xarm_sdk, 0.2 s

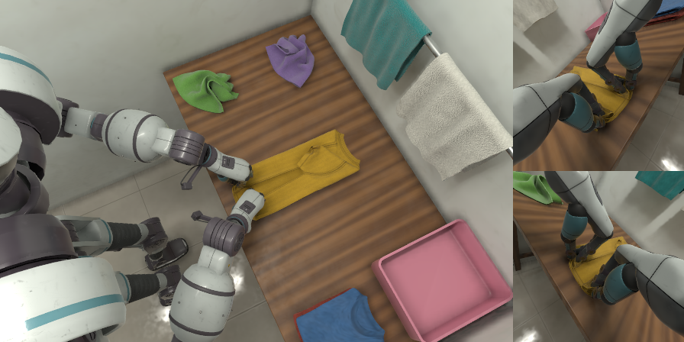R 418 -44 26, 4 3 -100, 88 47 5, 0, tips 22 45 154, 32 62 155, 6 65 155. L 423 58 27, 4 -3 -100, -88 48 -5, 0, tips 21 -47 154, 30 -64 155, 6 -62 154. Base. Camera 328 -289 1148, 14 30 -94, 90 -43 0
right.set_servo_cartesian([417.6, -44.4, 26.2, 177.1, -0.2, 118.2])
right.set_gripper_position(0)
right.move_thumb(22.0, 44.7, 154.2)
right.move_index(32.0, 62.1, 154.9)
right.move_middle(6.5, 64.7, 154.6)
left.set_servo_cartesian([422.8, 57.9, 26.9, -177.2, -0.1, -118.4])
left.set_gripper_position(0)
left.move_thumb(21.0, -46.6, 154.1)
left.move_index(30.0, -64.0, 155.3)
left.move_middle(6.2, -62.3, 154.0)
base.move(0.0, 0.0, 0.0)

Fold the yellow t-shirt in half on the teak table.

right.set_servo_cartesian([434.8, -45.2, 48.2, 178.2, 0.0, 118.2])
right.move_thumb(25.9, 80.4, 139.1)
right.move_index(28.0, 41.2, 145.1)
right.move_middle(6.7, 53.8, 149.5)
left.set_servo_cartesian([439.1, 57.9, 48.9, -178.2, -0.2, -118.4])
left.move_thumb(25.8, -81.1, 139.2)
left.move_index(28.4, -40.3, 144.2)
left.move_middle(6.8, -53.5, 149.5)
base.move(0.0, -0.1, 0.0)
